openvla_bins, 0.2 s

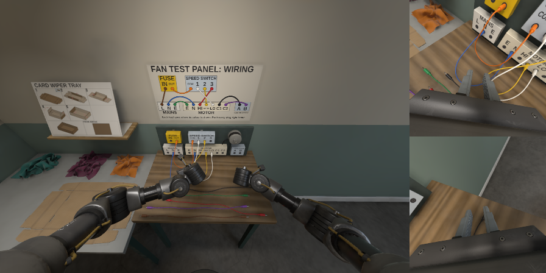R 292 243 779, 58 28 76, 56 53 -63, 26. L -113 187 772, -34 14 93, 87 -32 37, 24. Base. Head 0 40. Camera 1642, 0 -77 -64

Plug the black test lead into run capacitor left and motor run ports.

132 139 135 128 150 147 66 104 145 129 129 106 109 63 128 128 128 128 128
